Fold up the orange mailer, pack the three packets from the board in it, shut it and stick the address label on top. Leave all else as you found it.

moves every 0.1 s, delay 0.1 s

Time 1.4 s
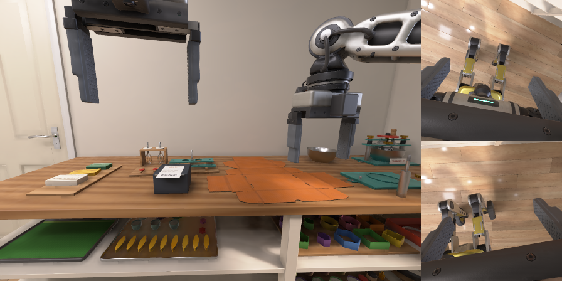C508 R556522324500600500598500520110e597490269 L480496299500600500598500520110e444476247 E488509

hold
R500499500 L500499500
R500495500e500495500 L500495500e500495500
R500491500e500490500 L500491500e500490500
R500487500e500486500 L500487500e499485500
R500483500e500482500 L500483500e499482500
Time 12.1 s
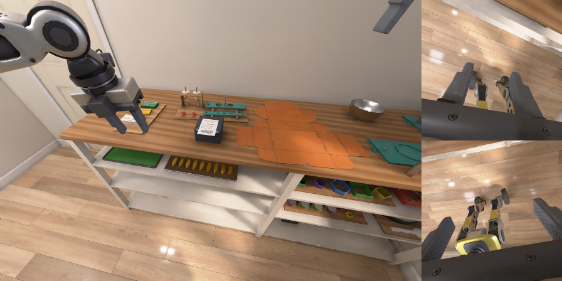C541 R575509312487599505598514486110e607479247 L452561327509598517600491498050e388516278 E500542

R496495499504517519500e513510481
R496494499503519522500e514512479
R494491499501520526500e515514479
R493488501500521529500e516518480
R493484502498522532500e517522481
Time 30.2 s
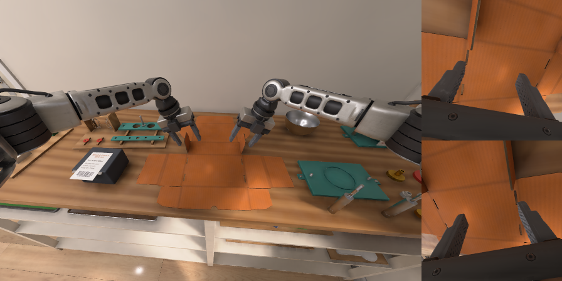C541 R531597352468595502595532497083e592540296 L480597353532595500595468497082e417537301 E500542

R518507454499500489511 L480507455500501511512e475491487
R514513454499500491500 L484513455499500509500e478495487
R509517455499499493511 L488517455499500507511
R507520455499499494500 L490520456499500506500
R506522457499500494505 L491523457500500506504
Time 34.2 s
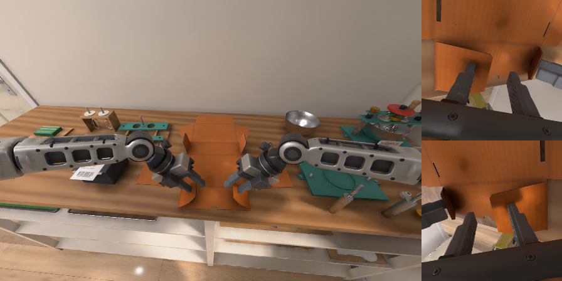C541 R517609314443582501582557497044e611548279 L491609314557582498582443498045e395546286 E500542

R497498500500500498500 L503498500500500502500e504495505
R503478500501500496500 L498478500501500504500e499482504
R511464500500500492500 L489464500501500508500
R520462501500500488511 L480462502500500511511
R530474510500500488500 L471474511500500511500
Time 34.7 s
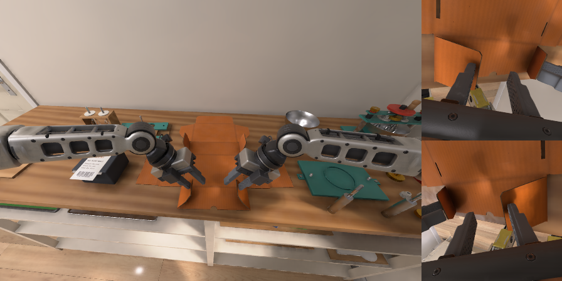C541 R519601314451587502587549497044e610545281 L489601315550587499587450497047e397541288 E500542

R537488519499500490512 L464488521500500510511
R541496524499500491500e506488495 L460496526500500510500
R541498525500500491513 L460498527500501510513
R540504525500500491500 L461504527500500510500
R538510525500500490513 L463510527500500510513e503495503
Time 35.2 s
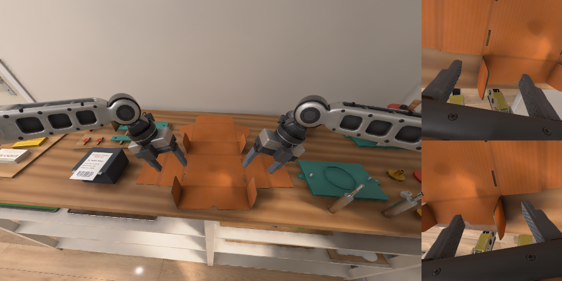C541 R540595324468595501595532497080e614537279 L469595327532595499595468497080e393534286 E500542

R537516525499500489500 L465516527500500510500
R536519526500500489513 L466519527501500510513
R534522525500500490500 L466522526501500510500
R532524523500500491504 L469523525500500510504
R523532516500500493500 L478532518500500507500
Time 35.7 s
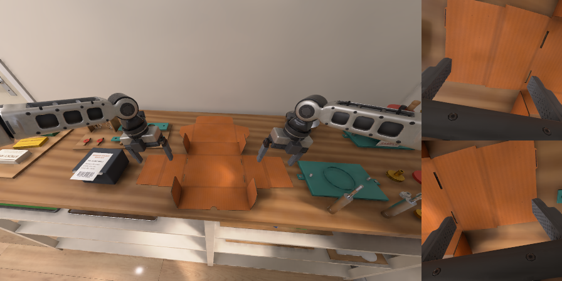C541 R559605338486599500599514497110e612538281 L450605341514599499599486497110e396535288 E500542

R513538509500500496500 L489539510501500504500
R505529504 L495530504
R501515501501500499500 L499514501
L500504500
hold
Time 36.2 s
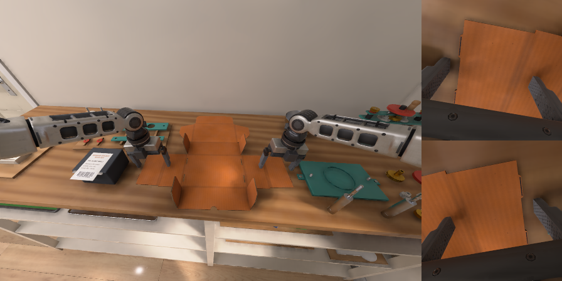C541 R565619342492600501600509497110e608544284 L445619345509600500600491497110e400541291 E500542

hold
R491501501e496498505 L508502499e504497504
R484501502 L515502499
R485501501 L515501499
R493500501 L506500499
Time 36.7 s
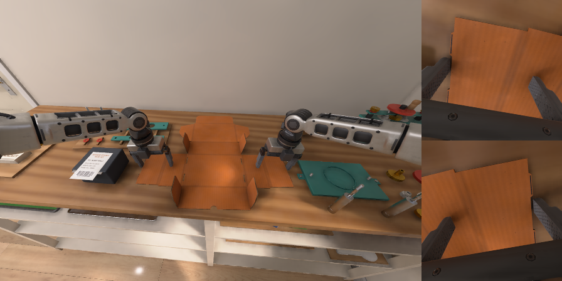C541 R561618342493600500600507497110e606543286 L448618345507600500600493497110e401539292 E500542

R495495500500499503500 L505495499500500497500
R495488500500499505500 L505488499499500495500
R493478500500500510500 L507478500500500490500
R491471500500500515500 L509471500500500485500
R487468500501500518500 L513468500500500482500
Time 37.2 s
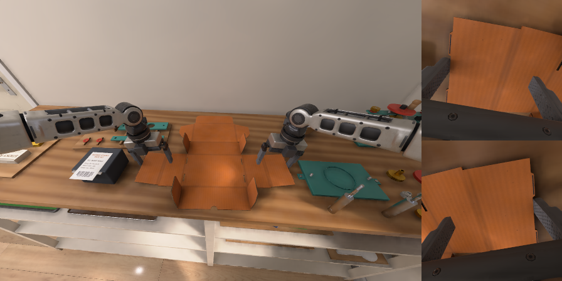C541 R561612342485599500599515497110e608542284 L449612345515599500599485498110e399538291 E500542

R484470500501500518500 L516469499500500482500
R482474500500499516500 L518474499500501483500
R484480500500499513500 L516481499499501487500
R502496500500500503500 L498496500499500498500
R521512499500500492500e503496497 L479512500500500508500
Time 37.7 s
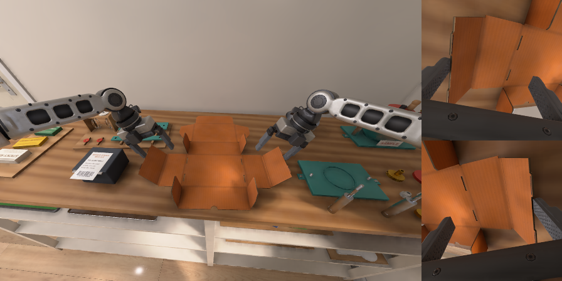C541 R556599343462592501592538497110e613540280 L454599345538592499592462497110e394537286 E500542

R524524499500500489500e500499500 L476524500500500511500
R517531500500500491500e496505504 L482531501500500509500
R507533500500500494500 L493533501500500506500
R499528500500500497500 L501528500
R493513500500500502500 L508513499501500498500
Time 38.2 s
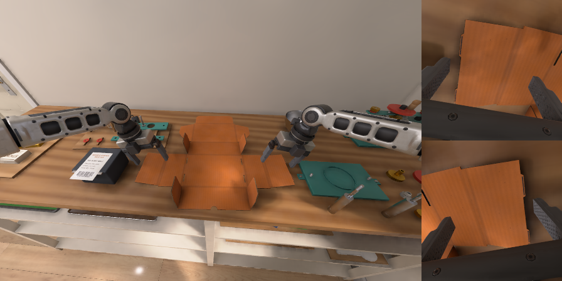C541 R564614342477597501597523498110e612542280 L446614345523597499597476498110e395540287 E500542

R490498500500500507494 L510498499500500493494e499501499
R488481500501500512500 L512481500500500488500e494497495
R489469501501500515489 L510469501500500485484e490496491
R482462500500499516500 L518462500500500484500e492495493
R478462500500499516490 L522462499500500485490e495496496
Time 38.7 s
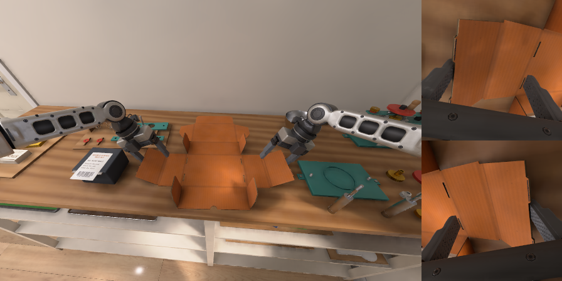C541 R559606342460591501591540498094e613543279 L451607345540591499591459498094e393541285 E500542

R477463501500500516500 L524462499500500484500e496496497
R476464501500500515491 L524465499499500484491
R471469500500500512500 L528469500499500487500
R466474501500500509492 L533475500500500492493
R463482501 L537482499
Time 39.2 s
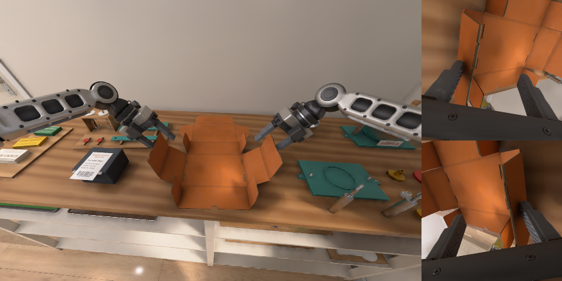C541 R545587343438578501578562498068e614541278 L465588345562578498578438498069e392539284 E500542

R463490501500500500494e487495515 L538490499500500500493
R463497501500500498500e485496516 L537497500500500501500
R467499501500500497500e484496516 L533499500500500502500
R481489500500500495500e488491512 L519489500500500505500
R496476500500500492500e493482508 L504476500500500508500
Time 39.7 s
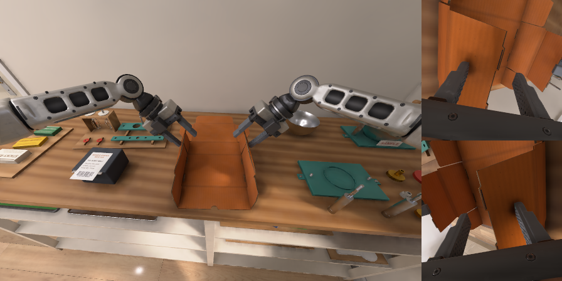C541 R526583343439580501580561498062e607540286 L483583344561579498579439498062e400537291 E500542

R505471500500500489500e494477507 L495470499501500511500
R508473500500500488497 L492473499501500512497
R505483500500500492500 L495483501500500508497
R502495500 L498495501
R501501501500500500500
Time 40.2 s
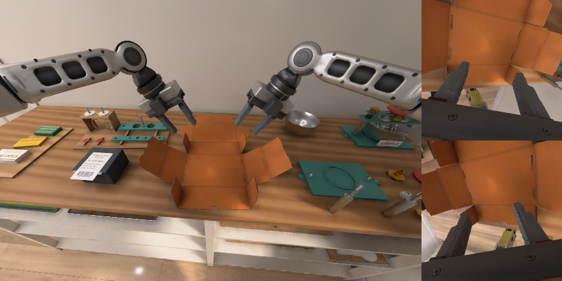C541 R528571343453588501588547498059e603530290 L481571344547588499588453498062e404527294 E500542

hold
hold
hold
R500500500
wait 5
L499500499
hold
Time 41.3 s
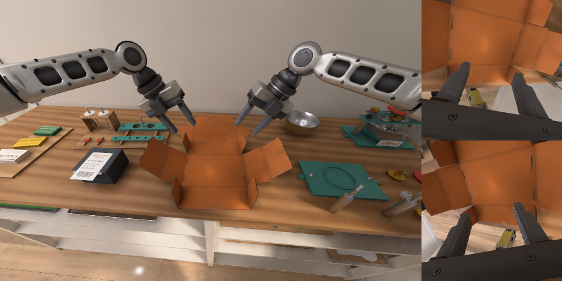C541 R528571343453588501588547498059e603530290 L481571344547588499588453498059e404527294 E500542

L500500500
hold
R499501500501498500507 L500502499501502500506
R495508499506489500500 L498508491504512502500
R490515499511478500507 L496514484508522504504e497501498
R487519499514473500500 L495517481509527504500
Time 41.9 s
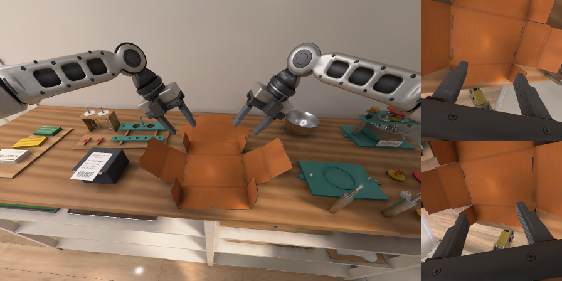C541 R527573343453588501588547506066e603531290 L481573342546589498588454490065e403527294 E500542

R487519499515473500506e493509505 L495517480509528504505
R487519499515473499500e495507503 L495518479510528505500
R487519499515473499505 L496518479510528505504
R486521499514473499500 L495518480509528505500
R484522500514473499507 L495517481509528504505
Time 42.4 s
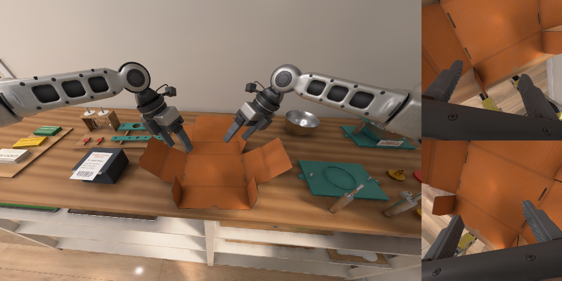C541 R520583342453589501571537560082e599536293 L478582331535593493573468439078e401529292 E500542

R480526499513472498500 L495518480510528504500
R477529500513473497506 L495517480510528504505
R472534500512474495500e473511512 L495517480509528505500e497501497
R468538500512475494505e465512514 L495518480509527505504e497500498
R466539501511475493500e460513513 L496517480510527504500
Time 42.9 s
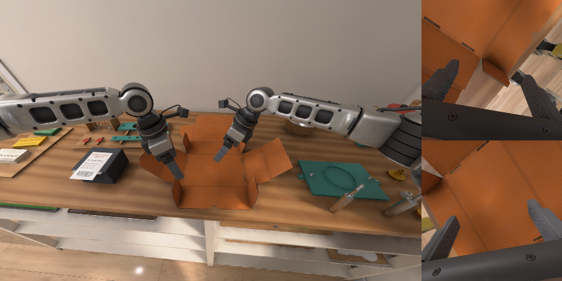C541 R509598342458591500532515593095e588543298 L476592321524597495532487406088e398532290 E500542

R468537500510478493500e461512510 L496516481509526504500
R480522500507487496500 L497510489505516503500
R494507500
L501500499500501500500
R500499500500500500500 L500500500500500500500
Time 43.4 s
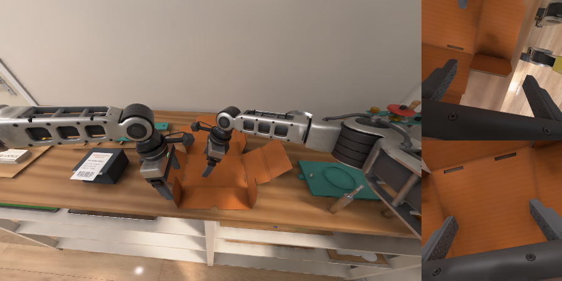C541 R496613342466594501502500600100e574549302 L474599313517598500498500400092e397533289 E500542

hold
hold
hold
R501510500 L501514499
R501519500499500501500 L502527499500499500500
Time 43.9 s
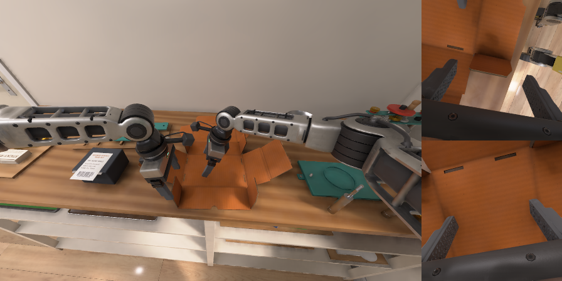C541 R496613342466594501502500600100e573548302 L474599313517598500498500400092e397533289 E500542

R500520500 L501530499
R500513501500500500500 L501524501
R500511499 L500515502
R500513499 L500507506
R500514499 L500502508
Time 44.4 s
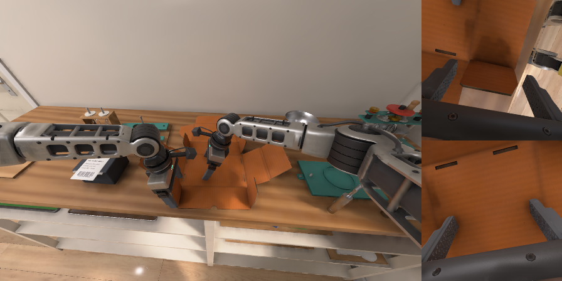C541 R496619343465594501502500600100e572552302 L474611314517598500498500400092e399540291 E500542

L500500508
L500500506
hold
hold
L499497505
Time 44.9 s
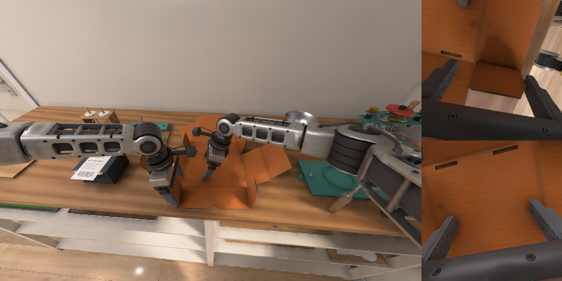C541 R496619343465594501502500600100e572552302 L474612316517598500498500400092e400540291 E500542

L500493507
L500489511
L502486514500500500496
L503484519
L503483524501499500492
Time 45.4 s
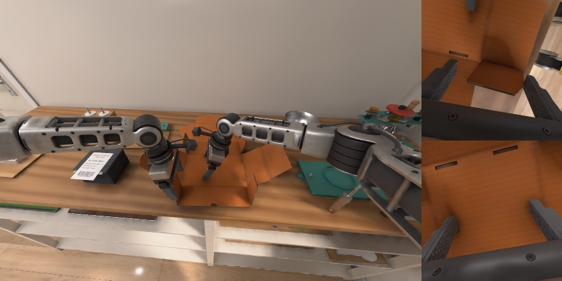C541 R496618344465594501503500600100e572552302 L475607319517598499498499400090e400538292 E500542

L502487528
L502491531e511494508
L501496533e510495507
L500503533502500500500e511500507
L499509530e512505507
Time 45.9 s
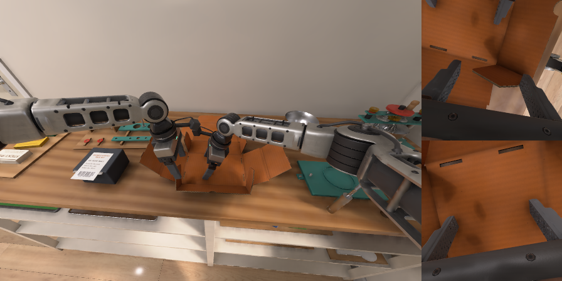C541 R496619344465594501503500600100e572552302 L476599331517598498499498400082e405535296 E500542

R500511498 L498514526e509505505
R500496498 L498515516
R500477497500499498508e505484503
R501455499500499494500e501469506
R503447496499499489500e493464508
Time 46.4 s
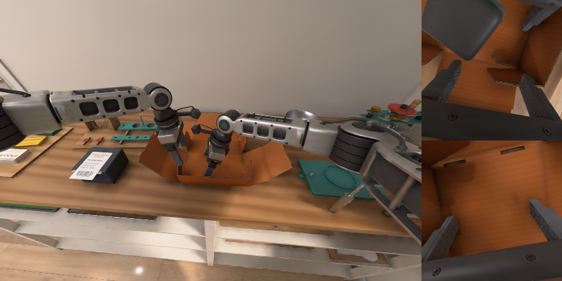C541 R496614342466594501502500600108e573549302 L477598341518598498499498400081e410534298 E500542

R504456486496500487500e492468506
R506469478493500487500
R505488476494499492500
R501506480
R500526489
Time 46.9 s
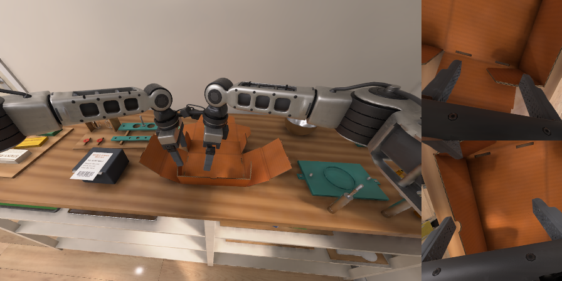C541 R498594334485599494502507600108e571535305 L477599341518598499499499400081e410534298 E500542

R500539498
R500543503
R499540503e493516499
R499531502e494512499
R500522502
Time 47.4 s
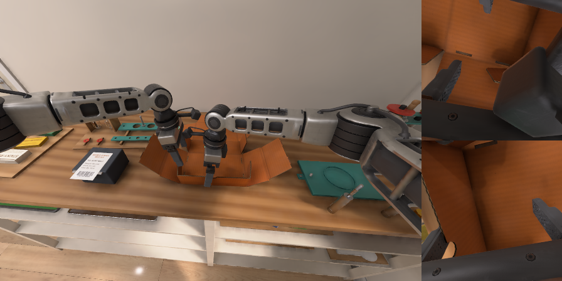C541 R498613332485599493501508600108e570544304 L477599341518598499499499400081e410534298 E500542

R500517502
R500514502 L499509501501500500511
R500514503499500499503 L498501514502500500500
R501513504498500499489 L497495531504500500500
R501512503497500500500 L497495546506500500500
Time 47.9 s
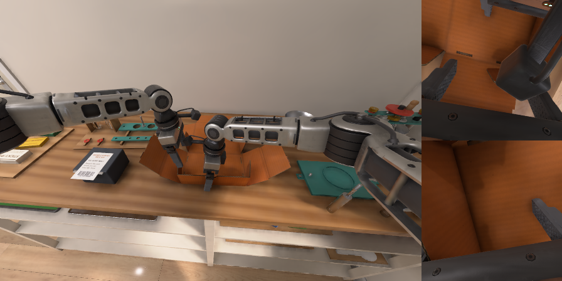C541 R498618333486599496502505600109e568547304 L476599343517598500498500400092e411535300 E500542

L498501550507500500500
L499505550508500500500
L498506548508500500500
L499504530
L500502511
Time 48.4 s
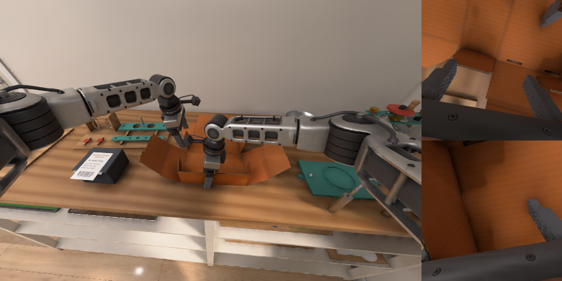C541 R498618334486599498502503600097e569547304 L475599368518598512498512401092e423537304 E500542

hold
hold
hold
L500502502
L500503503
hold
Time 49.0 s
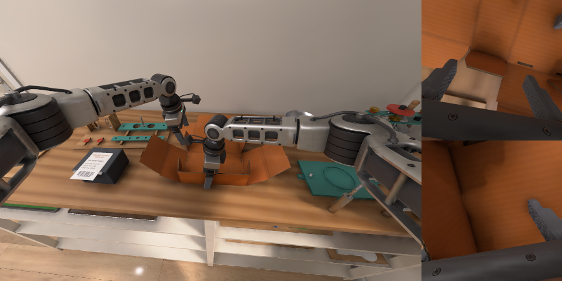C541 R498619334486599498502503600097e569547304 L475599370517598513499514401092e425537304 E500542

hold
hold
L502513510500502500500
L504525517500504500500
L504532512
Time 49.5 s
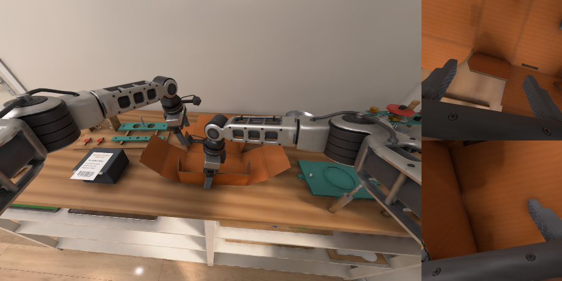C541 R498619334486599498502503600097e569547304 L476603373518598513496514401092e428539305 E500542

L501532504
L499522495e495508497
L499509490e485499497
L499502493e488497497
L500501498e496499499
